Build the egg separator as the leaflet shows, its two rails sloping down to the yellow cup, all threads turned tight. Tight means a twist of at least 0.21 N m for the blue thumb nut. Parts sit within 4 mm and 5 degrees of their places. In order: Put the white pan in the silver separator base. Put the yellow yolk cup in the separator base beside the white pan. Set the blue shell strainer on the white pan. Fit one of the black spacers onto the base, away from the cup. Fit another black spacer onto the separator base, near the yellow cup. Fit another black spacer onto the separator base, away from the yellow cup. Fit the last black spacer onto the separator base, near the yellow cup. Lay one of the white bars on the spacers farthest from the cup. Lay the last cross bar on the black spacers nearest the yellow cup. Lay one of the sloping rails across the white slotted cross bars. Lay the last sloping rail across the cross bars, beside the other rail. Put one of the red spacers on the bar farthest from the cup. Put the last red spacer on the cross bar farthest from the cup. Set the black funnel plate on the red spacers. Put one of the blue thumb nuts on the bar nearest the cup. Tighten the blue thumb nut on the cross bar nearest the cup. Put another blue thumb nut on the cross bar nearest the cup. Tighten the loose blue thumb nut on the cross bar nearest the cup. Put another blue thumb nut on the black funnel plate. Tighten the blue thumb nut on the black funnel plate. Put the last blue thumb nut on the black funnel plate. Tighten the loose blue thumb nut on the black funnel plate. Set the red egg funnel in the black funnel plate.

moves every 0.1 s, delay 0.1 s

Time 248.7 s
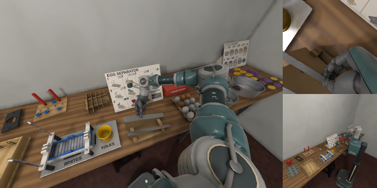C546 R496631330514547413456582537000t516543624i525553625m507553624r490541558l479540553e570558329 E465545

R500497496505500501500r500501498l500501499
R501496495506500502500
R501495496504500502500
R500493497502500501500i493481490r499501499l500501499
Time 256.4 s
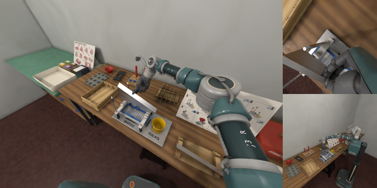C545 R485607357442547434501582557000t515543624i525552625m507554625r490543556l478542551e556553303 E516545

R498504493499503498500
R499503493499503498500
R500503493499503498500
R499503494499502498500e502496498
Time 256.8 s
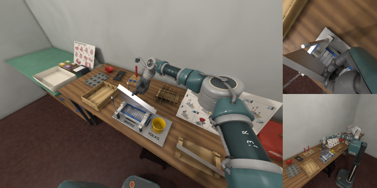C545 R484608355441547435505583556000t515543624i525552625m507554625r490543556l478542551e558553303 E516545

R499502496
hold
hold
hold
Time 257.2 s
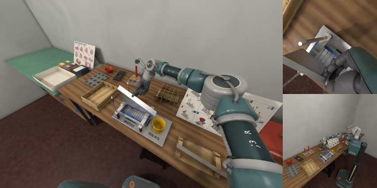C545 R484609353440548436507583555000t515543624i525552625m507554625r490543556l478542551e559551302 E516545

R499501498
R498502498500501499500
R499502499
R499501500
R500502499
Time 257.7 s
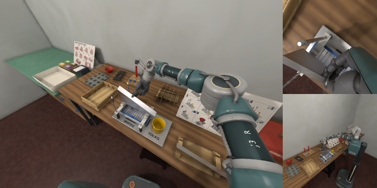C545 R484610353440548436508583555000t515543624i525552625m507554625r490543556l478542551e559552302 E516545

R499503498
R499503498
R499503499
R499502499
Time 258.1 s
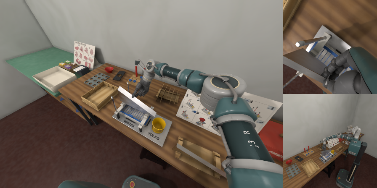C545 R484611353440548436508583555000t515543624i525552625m507554625r490543556l478542551e559552302 E516545

hold
hold
hold
R500501499
R500503499
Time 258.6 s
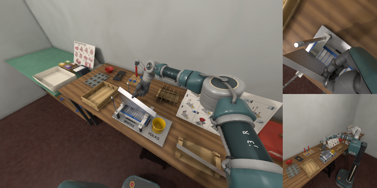C545 R484612353440548436508583555000t515543624i525552625m507554625r490543556l478542551e559553302 E516545

R500504499
R499503499
R499503499500499500500
R499503499
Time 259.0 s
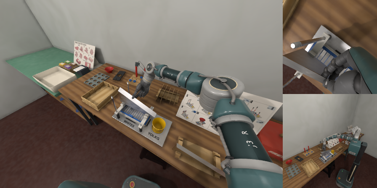C545 R484614353440548436508583555000t515543624i525552625m507554625r490543556l478542551e559554302 E516545

R499504499
R499504499
hold
R499499498
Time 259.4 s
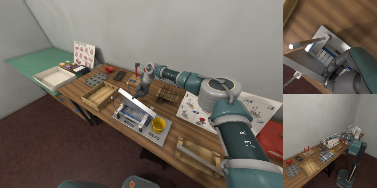C545 R484615354440548436508583555000t516542624i525552625m507553625r490543556l478542551e558555303 E516545

hold
hold
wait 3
Rt503519491i496490495m499489494
Rt501500500i500499500m500499500
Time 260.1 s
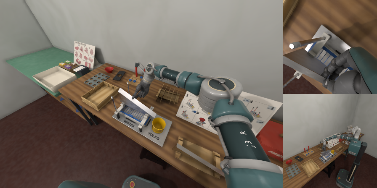C545 R484615353441548436508583555000t516543624i525552625m507553625r490543556l478542551e558554303 E516545

Rt500499500i500501500m500501500
Rt500499500i501502500m500502500
R499500499t500499499i500502499m500502499
Rt500498500i500502500m499502500
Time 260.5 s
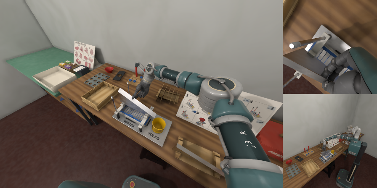C545 R484615353441548436508583555000t515540624i525554625m507556625r490543556l478542551e558554303 E516545

Rt500491500i500508500m499508500r500498503l500499503
Rt500487500i500513500m500512500r500499503
Ri499510500m500509500r500498506l501498506
Rt500494500r500500504l501499503
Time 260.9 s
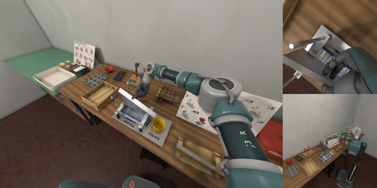C545 R484615353441548436508583555020t515530624i525564625m507565625r490542559l478541554e558555303 E516545

Rr500500502l500500503
Rr500500502l500500502
Rr500500502
Rr500500502
R500499499r500500502l501500501
R501498501
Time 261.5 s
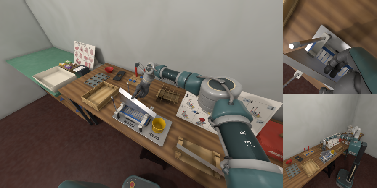C545 R484615353441548436508583555026t515526624i524567625m507567625r490541564l478540558e558555303 E516545

R506493506r500499501
R513486514r500499501l500499501
R517477517
R514469514
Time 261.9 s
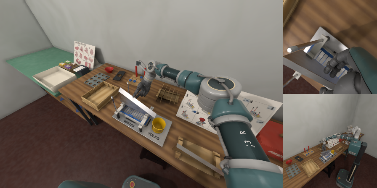C545 R487612356441548436508583555026t515526624i524567625m507567625r490540566l479539559e557554303 E516545

R508472508
R503484503
hold
hold
